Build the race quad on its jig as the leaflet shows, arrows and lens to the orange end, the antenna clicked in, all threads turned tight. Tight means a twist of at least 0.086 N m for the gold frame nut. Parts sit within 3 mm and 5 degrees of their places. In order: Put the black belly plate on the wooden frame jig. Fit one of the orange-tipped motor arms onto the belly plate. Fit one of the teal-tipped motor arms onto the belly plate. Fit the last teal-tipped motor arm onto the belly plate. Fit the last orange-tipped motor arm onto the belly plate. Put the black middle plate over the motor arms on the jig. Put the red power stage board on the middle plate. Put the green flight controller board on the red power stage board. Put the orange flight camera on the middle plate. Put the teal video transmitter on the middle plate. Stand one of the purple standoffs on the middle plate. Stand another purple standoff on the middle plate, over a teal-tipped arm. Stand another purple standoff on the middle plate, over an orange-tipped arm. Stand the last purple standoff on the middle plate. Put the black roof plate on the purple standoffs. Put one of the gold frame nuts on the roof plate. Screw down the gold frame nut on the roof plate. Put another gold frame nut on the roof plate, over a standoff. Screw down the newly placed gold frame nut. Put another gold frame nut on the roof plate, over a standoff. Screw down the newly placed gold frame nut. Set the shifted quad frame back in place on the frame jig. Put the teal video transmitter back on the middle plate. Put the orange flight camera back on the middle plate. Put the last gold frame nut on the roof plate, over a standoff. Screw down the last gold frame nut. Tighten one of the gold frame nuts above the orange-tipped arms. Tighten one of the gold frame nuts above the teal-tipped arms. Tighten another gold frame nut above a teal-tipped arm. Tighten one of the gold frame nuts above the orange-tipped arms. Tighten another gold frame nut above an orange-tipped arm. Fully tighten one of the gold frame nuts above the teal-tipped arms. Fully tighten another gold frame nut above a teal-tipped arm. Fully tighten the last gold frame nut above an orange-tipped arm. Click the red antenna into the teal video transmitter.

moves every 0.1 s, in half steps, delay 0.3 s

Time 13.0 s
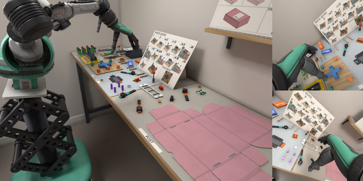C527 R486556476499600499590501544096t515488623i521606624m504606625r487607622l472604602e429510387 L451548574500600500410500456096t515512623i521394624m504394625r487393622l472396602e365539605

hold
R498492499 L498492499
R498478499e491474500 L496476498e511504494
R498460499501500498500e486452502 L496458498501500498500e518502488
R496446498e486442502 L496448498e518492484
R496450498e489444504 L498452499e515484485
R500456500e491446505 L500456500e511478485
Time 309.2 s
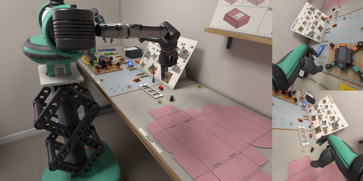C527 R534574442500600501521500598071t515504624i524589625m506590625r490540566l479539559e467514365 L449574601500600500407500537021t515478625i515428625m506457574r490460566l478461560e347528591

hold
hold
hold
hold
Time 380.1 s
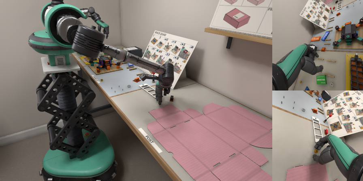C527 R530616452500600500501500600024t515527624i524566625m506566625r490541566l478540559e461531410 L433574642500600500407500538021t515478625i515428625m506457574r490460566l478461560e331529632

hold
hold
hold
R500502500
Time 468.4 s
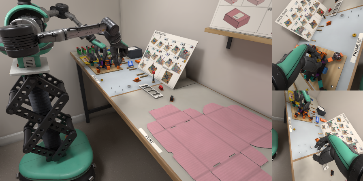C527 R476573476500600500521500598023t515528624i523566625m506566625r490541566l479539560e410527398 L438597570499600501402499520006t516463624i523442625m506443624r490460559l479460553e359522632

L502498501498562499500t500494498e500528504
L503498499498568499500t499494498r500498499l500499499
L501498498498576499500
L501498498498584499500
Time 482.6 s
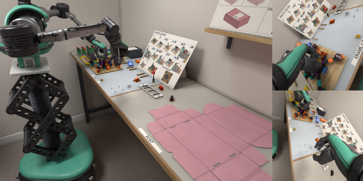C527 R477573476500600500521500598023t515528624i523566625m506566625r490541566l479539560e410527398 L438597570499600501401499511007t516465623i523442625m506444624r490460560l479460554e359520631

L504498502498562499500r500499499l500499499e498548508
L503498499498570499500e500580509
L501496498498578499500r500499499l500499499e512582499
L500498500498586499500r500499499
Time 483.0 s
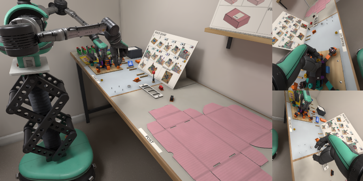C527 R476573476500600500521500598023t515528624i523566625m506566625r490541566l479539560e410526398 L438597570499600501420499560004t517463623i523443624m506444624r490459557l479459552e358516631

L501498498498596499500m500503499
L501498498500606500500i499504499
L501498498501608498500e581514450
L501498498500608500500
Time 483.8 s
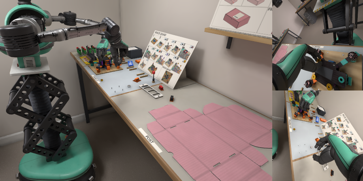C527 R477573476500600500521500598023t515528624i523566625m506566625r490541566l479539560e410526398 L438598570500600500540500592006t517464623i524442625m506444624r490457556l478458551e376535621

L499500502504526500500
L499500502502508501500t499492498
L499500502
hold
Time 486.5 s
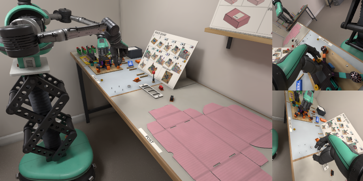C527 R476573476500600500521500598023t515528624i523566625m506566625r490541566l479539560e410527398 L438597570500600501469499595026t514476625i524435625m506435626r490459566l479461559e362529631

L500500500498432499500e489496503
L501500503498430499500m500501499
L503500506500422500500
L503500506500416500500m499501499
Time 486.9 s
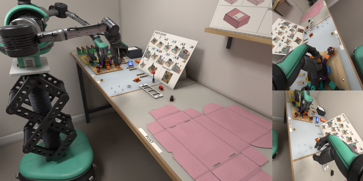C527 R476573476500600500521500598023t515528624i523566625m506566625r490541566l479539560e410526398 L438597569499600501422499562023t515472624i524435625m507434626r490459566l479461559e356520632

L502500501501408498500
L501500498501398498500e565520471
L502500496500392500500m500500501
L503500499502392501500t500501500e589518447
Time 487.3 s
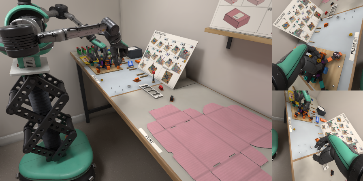C527 R477573476500600500521500598023t515528624i523566625m506566625r490541566l479539560e410527398 L438597570499600499401500512021t515471624i524435625m506435625r490459566l479461559e357523632

L500502500502410501500
L498500499502432501500
L498500499501460503500
hold
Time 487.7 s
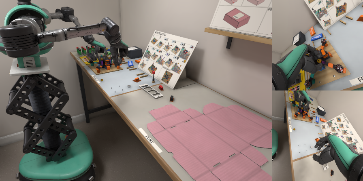C527 R476573476500600500521500598023t515528624i523566625m506566625r490541566l479539560e410527398 L438597570501600499420500440021t515471624i524435625m506435625r490459566l479461559e372528625

hold
hold
hold
hold
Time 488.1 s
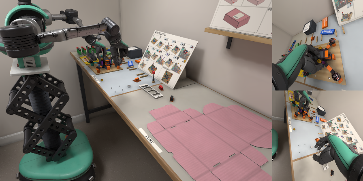C527 R477573476500600500521500598023t515528624i523566625m506566625r490541566l479539560e410527398 L438597570500600500444500417022t515472624i524435625m506435625r490459566l479461559e379531619

hold
L500502500i500499501
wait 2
Li500499500
hold
L500504500t500496500i500505500m500505500
L498504499
L498506499t500496500i500505500m500505500
Lt500496500i500506499m500505499
Lt500496500m500503500
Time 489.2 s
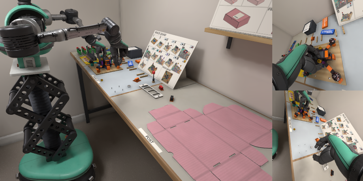C527 R477573476500600500521500598023t515528624i523566625m506566625r490541566l479539560e410527398 L438597570501600500444501417018t515470624i524437626m506438626r490459566l479461559e379531619

Lt500499500i500502500m500501500
L498506499499508502500t500495498i499502499m500502499r500500499l500499499
L498506499499528502500t501491497i499504499m500504498r500500497l501500497e484486514
L498506499499554502500t501490497m500504498l501499497
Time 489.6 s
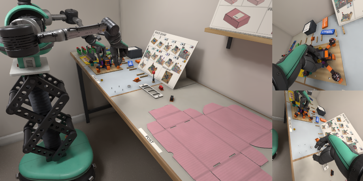C527 R477573476500600500521500598023t515528624i523566625m506566625r490541566l479539560e410527398 L438597570501600500444501417010t515467625i524442625m506442625r490459566l479461559e379531619

L498502499500582500500t501490497i499505498m500505498r500500497
L498504499500600500500r500500497l501500498e421482551
L498504499499608502500i499505498l500500498
L498502499499606502500r500500497l500500498
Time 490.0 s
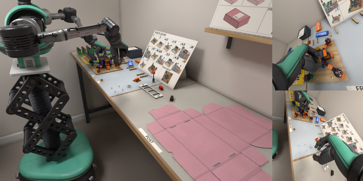C527 R477573476500600500521500598023t515528624i523566625m506566625r490541566l479539560e410527398 L438597570500600500423500436008t516465624i524443625m506443625r490460563l479460557e376528622

L498504499497598501500e448474522
L498504499498590499500t499491498r500499497l500499498e470462509
L498502499498580499500
L500502500498570499500
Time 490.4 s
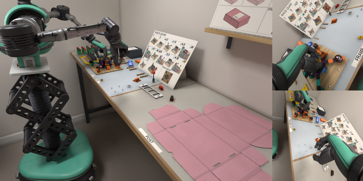C527 R476573476500600500521500598023t515528624i523566625m506566625r490541566l479539560e410526398 L438597570499600501400499507007t517465624i524442625m506444624r490460560l479460554e360525631

L500502500498566499500t497491497i499505499r499499498l500499498
L504498502500568500500t497492497i500503500m500503500e509538500
L504498500500574500500r500499499e508572502
L503498499498582499500r500499499
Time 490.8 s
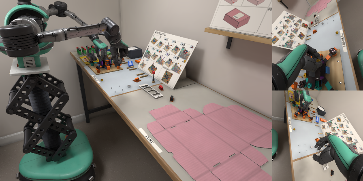C527 R476573476500600500521500598023t515528624i523566625m506566625r490541566l479539560e410526398 L438598570500600501419499559002t520463624i523446624m506446623r490459557l479459552e357519632

L502498501496592498500t493492497i499503499m500502499
L503498499498602499500t491493498
L502500496498608499500i499503499m500501499
L503500495498610499500t497495499i499505499m500503499e584516445
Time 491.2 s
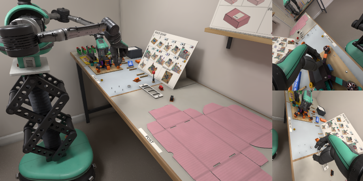C527 R476573476500600500521500598023t515528624i523566625m506566625r490541566l479539559e410526398 L438598570500600501462499593000t524460623i524447624m506448624r490457556l478458551e359529632

L502500492498612499500i498504499
L501500489498612499500t499496499e579494431
L497500492497596501500t498498500i498504499m501501499e563488441
L498500495500572500500t496499500i499503500m501498501r500500501
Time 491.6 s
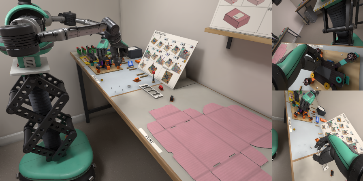C527 R477573476500600500521500598023t515528624i523566625m506566625r490541566l478539560e410526398 L438598571500600501538499593000t518458622i525446625m505448624r490457555l478458551e374535623

L497500496500544500500t495499500i500502500m501497501l500500501
L498502499t496499499i500501499m501496500r500501503l501501502
Lt499498499i499503499m500499500r500501503l501501503
Lt501498500i499503499r500501503l501501503
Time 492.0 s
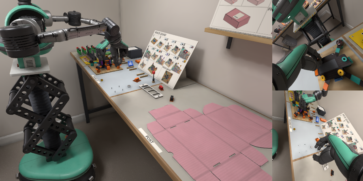C527 R477573476500600500521500598023t515528624i523566625m506566625r490541566l479539560e410527398 L438597570500600500585500553000t519461624i524445626m506449624r490457556l478458551e387533611

Lt500499500r500501503l500501503
L500502500
Lt499499500i500499500m500498501
Lt500501500i500497500m500497500r500500499l500500499
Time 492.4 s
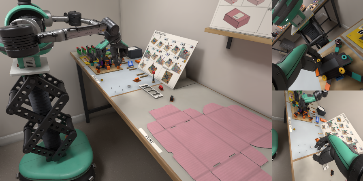C527 R477573476500600500521500598023t515528624i523566625m506566625r490541566l479539560e410527398 L438597570500600500587500550002t516463624i524445626m506447624r490458560l479460554e388534610

Lt500503500i500496500m500495500r500499500l501500500
Lt500504500i499496500m500495500r500500501
Lt500507500i499494500m500494500l500500501
Lt500511501i500493500m501492501r500500502l500500502
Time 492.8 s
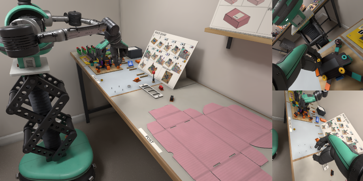C527 R477573476500600500521500598023t515528624i523566625m506566625r490541566l479539560e410527398 L438598570500600500587500550004t516463624i524443626m506445625r490459561l478460555e388534610

Lt499513501r500500502
Lt499514501r500500502l501501502
Lt499514501r500501503l500500502
Lt500513502l500500502
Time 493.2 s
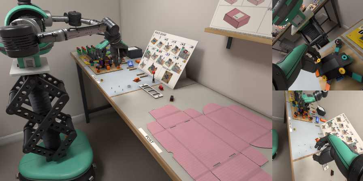C527 R476573476500600500521500598023t515528624i523566625m506566625r490541566l479539560e410527398 L438598570500600500587500550015t516466623i524436626m506437625r490459563l479460557e388534610

L503502504500484500500t500508502
L501502503500462500500t500502502
L499502502500434500500t501499501e463500539
L499502502499408502500t502497501
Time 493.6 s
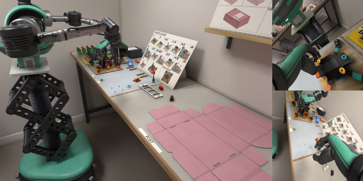C527 R476573476500600500521500598023t515528624i523566625m506566625r490541566l479539560e410527398 L438597570500600500586500551027t515476624i524434626m507435626r490460566l479461559e388534610

L498502504499394502500t502496500e428498564
L496502503499390502500t501496500
L497502501497390501500t501496499e416488557
L498502499498390499500
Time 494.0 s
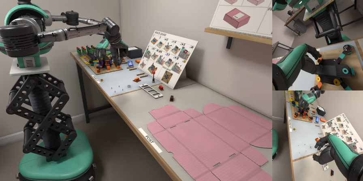C527 R477573476500600500521500598023t515528624i523566625m506566625r490541566l479539560e410526398 L439597570500600501548499588026t514476625i524434626m507435626r490460566l479461560e381534618

L498500499498398499500
L498500499498408499500e449458523
L498500499498416499500
L498500499498424499500t505500501e479448505
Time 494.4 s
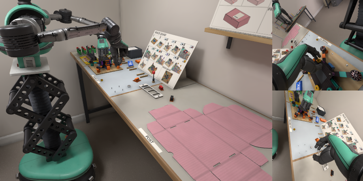C527 R477573476500600500521500598023t515528624i523566625m506566625r490541566l479539560e410526398 L438597570500600501471499596022t514471624i524434626m507435626r490460566l479461560e364531629

L498500499500432500500t509501501e495448497
L499500502500434500500t508502501m498501499
L499502502500430500500
L502502505500422500500t500501500
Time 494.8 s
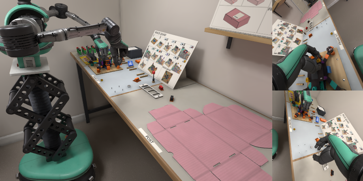C527 R477573476500600500521500598023t515528624i523566625m506566625r490541566l479539560e410526398 L438597570500600500423500564021t511470624i524434626m507434626r490460566l479461560e357522632

L505502507501414498500t498500500
L503502504501404498500t497500500e549524481
L502502501500394500500m500498502
L500502500500390500500e582516455
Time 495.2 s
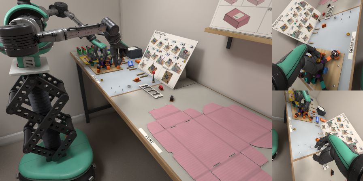C527 R476573476500600500521500598023t515528624i523566625m506566625r490541566l479539560e410526398 L438597569499600500401499517022t517472625i524434626m506436624r490460566l479461560e357519632

L500502500500394500500
L500504500502412501500
L499504502501436503500m501499501e551516459
L499502502501466503500i500495501
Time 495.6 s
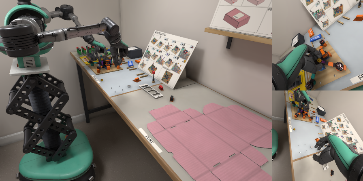C527 R476573476500600500521500598023t515528624i523566625m506566625r490541566l479539560e410526398 L438597569501600499417500444021t515472625i524437625m506435625r490460566l479461560e370524626

L499502502501488503500i500494501m501499500
Li500494501
L497504501
Lt500496500i500499501m500504500
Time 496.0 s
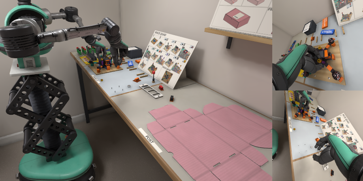C527 R477573476500600500521500598023t515528624i523566625m506566625r490541566l479539560e410527398 L438597569501600500444501417021t515472625i523437625m507435626r490460566l479461560e380527618

Lt500494500i501507501m499506500
L496506503t500494500i500504501m499506500
Lt500494500i500506500m500506500
Lt500496499i499503499m500501499
Lt501492497i499505498m500502498r500500498l500500498
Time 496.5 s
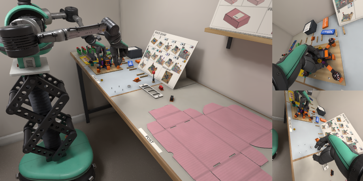C527 R476573476500600500521500598023t515528624i523566625m506566625r490541566l479539560e410527398 L438597570501600500445501417017t515469625i524436626m507437626r490460566l479461560e381527618

L496508500498504504500t501489496i499506498m500503498r500500497
L497506501498522504500t501489496i499505498r500500497l501500497
L499504502501546503500t501490497i499506498m500503499r500500497
L499504502501574503500r500500497l501499498e447482540
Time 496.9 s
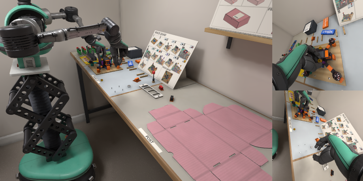C527 R476573476500600500521500598023t515528624i523566625m506566625r490541566l479539560e410527398 L438597570502600501445501417010t515466625i523440625m506442625r490460565l479461559e380527618

L498504499499598502500r500500497l500500498
L498504499499608502500r500500497l500500498e418482547
L497504501499610502500
L497502501499602502500t501494498m500501500r500499498l500499498e439480526
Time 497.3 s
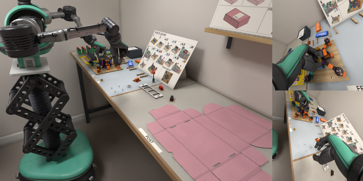C527 R477573476500600500521500598023t515528624i523566625m506566625r490541566l479539560e410527398 L438597570501600500422501438005t515463624i523442625m506445623r490460561l479460556e374525623

L496504498499592502500r500499498l500499498e469464508
L498504499499582502500i500505499
L500502500498572499500t500496499i499505499r499499499l500499498
L501502498498564499500i499506498e499504502
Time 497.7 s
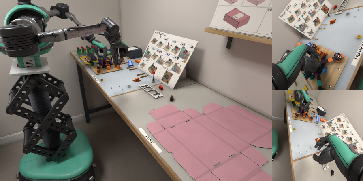C527 R476573476500600500521500598023t515528624i523566625m506566625r490541566l479539560e410526398 L438597570500600500401499510000t516459622i523443624m506446623r490460558l479460554e359521631

L501500498498562499500t500495499i499504499m500501500r500499499e502542505
L499500497497568501500r500499499e500574509
L499500497497576501500t500494498r500499499e511586501
L497500496498582499500
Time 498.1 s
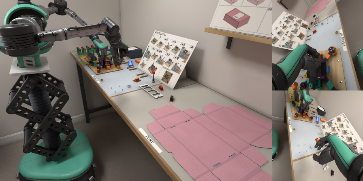C527 R477573476500600500521500598023t515528624i523566625m506566625r490541566l479539559e410526398 L438598570500600501420499560000t516459622i524444625m506447623r490458557l479459551e357516631

L497500496500594500500t499493498i499506498m500501500
L498500495500606500500
L498502495499610502500
L498502495499610502500t499495498i499504499e585510441
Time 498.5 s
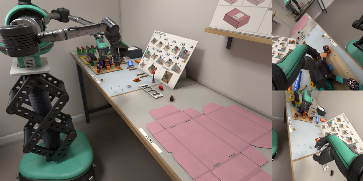C527 R477573476500600500521500598023t515528624i523566625m506566625r490541566l479539560e410526398 L438598571500600500461500592000t517459623i524443625m506447623r490457556l479459551e360530631

L497502496499610502500t499496499i499502499m501499500
L496502495500606500500t499498500i499501500m501498501r500500501l500500501e573488435
L496502495502586501500t498499500r500501502l500500502
L497504496502562501500t498499500i499501500m501498501r500501503l501501503
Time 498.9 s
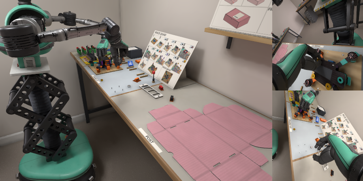C527 R477573476500600500521500598023t515528624i523566625m506566625r490541566l479539559e410527398 L439598570501600500538500593000t517459623i524445625m505449623r490457556l479459551e376535622

L496504498501532503500m500499500r500501503l501501503
Lr500501503
L496504503502502501500t499498499i500501500m500499500r500501503l500501502
Lm500500501
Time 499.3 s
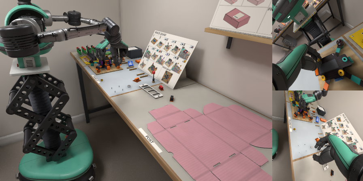C527 R477573476500600500521500598023t515528624i523566625m506566625r490541566l479539560e410527398 L438597570501600499585500553002t516462624i524444625m506446625r490458558l478459553e387533611

Lr500500502l501500502
L500504500m500501500
Lt500498500l500500501
Lt500499500r500500499l500500499
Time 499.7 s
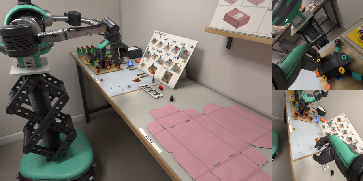C527 R477573476500600500521500598023t515528624i523566625m506566625r490541566l479539560e410527398 L438597570500600500587500549004t515463624i524444625m506444625r490459561l478460556e388533610

Lt500501500i500500499m500499500l499500499
Lt500501500i500499500m500499500l500500499
Lt500502500i500498500m500498500
Lt500503500i500498500m500498500
Lt500508500i499494499m500493499r500500501l500500501
Lt500511500i499492499m500492499r500500502l500500502
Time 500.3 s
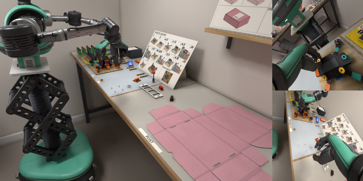C527 R477573476500600500521500598023t515528624i523566625m506566625r490541566l479539560e410527398 L438597570500600500587500549006t515464624i524442626m506443626r490459562l478460556e388533610

L499502502t500512501i500494500m500494500
Lt500513502i500498501r500500502l500500502
L501502503500494500500r500500502l501501502
L502502501500476500500t500505501i500501500r500500502
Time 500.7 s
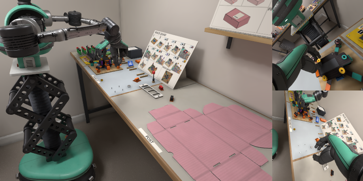C527 R476573476500600500521500598023t515528624i523566625m506566625r490541566l479539559e410527398 L438598570500600500587500549017t515467623i523435625m506435625r490459563l478460557e388533610

L501502503502452501500e477500526
L500502504502424501500t500503501
L498502504500402500500t501501501e436500561
L498502504497392501500t502500501
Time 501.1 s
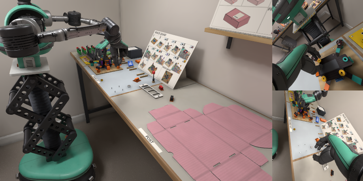C527 R476573476500600500521500598023t515528624i523566625m506566625r490541566l479539560e410527398 L438597569501600500581500559025t514474624i524435626m506434625r490460565l479461559e387534611

L495502504497390501500t504499501e417492563
L496504503499390502500t504499501
L497502501499392502500t503498501
L498500499497400501500t502498500e439468529
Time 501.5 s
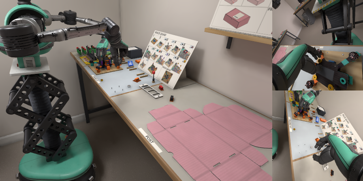C527 R477573476500600500521500598023t515528624i523566625m506566625r490541566l479539560e410526398 L438597570501600501524499597026t513475625i524435625m506434625r490459566l479461559e375533622

L498502499498410499500e457448518
L498504499498418499500t503498499
L495504497498426499500e482468504
L496504500498430499500t504498500m500501500e480500508
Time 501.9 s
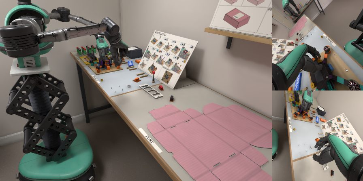C527 R477573476500600500521500598023t515528624i523566625m506566625r490541566l479539560e410527398 L438597570500600501452499588024t513473625i524435625m506434625r490459566l479461559e360528631

L498502499498428499500t501499500m500502500e485538508
L500500500500416500500e495560504
L501500503500406500500t499501500
L501498503499398497500
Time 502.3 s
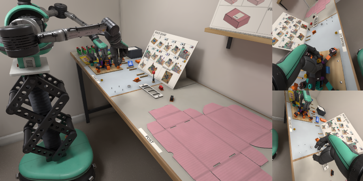C527 R477573476500600500521500598023t515528624i523566625m506566625r490541566l479539559e410527398 L438597570500600500414500551022t516471624i524435625m506434625r490459566l479461559e356521633

L502496501500396496500
L502498501502412496500
L501498503501434498500m500500501
L501498503501462498500
